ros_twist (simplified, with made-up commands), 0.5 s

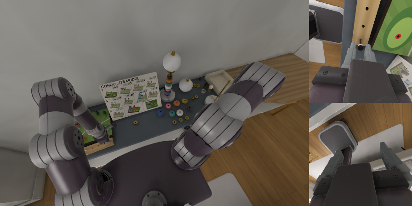R 139 -389 139, 1 -1 -100, -26 -97 1, 94. L 336 191 78, 1 0 -100, 100 4 1, 23. Base. Camera 8 -25 868, 52 -19 -83, -34 -94 0

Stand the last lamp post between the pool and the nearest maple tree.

right_twist: {linear: {x: 0.000, y: 0.000, z: 0.000}, angular: {x: 0.00, y: 0.00, z: 0.00}}
right_gripper: {position: 0.094}
left_twist: {linear: {x: 0.000, y: 0.000, z: -0.020}, angular: {x: 0.00, y: 0.00, z: 0.00}}
left_gripper: {position: 0.023}
cmd_vel: {linear: {x: 0.000, y: 0.000}, angular: {z: 0.000}}
